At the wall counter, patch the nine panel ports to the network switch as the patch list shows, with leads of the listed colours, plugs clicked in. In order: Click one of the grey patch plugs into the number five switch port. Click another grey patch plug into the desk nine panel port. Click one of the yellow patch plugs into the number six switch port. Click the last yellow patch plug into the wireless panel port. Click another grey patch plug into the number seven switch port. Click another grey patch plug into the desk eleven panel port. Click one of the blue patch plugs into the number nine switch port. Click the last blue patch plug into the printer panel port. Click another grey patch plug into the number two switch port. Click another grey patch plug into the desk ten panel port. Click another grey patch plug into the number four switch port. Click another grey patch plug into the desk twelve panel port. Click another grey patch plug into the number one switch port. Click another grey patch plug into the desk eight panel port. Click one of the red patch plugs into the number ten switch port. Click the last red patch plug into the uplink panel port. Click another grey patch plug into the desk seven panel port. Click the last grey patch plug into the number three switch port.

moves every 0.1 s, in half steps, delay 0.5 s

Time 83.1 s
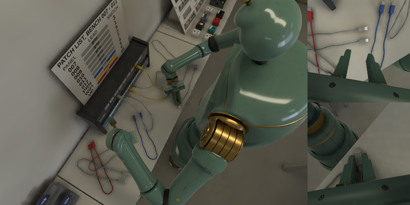C566 R537746357525570433406500465014e586698426 L469707295493597523596500529033e515687233

R496430502500522500500
R483436502500530500500
R472456503500536500500
R465468503498538499500
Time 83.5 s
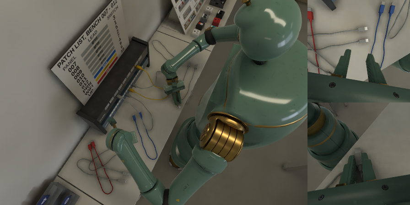C566 R537746357525570433406500465014e580691433 L469707295493597523596500529033e515687233

R465472503498540499500
R466474504500540500500
R466476504500540500500
R465476503500538500500
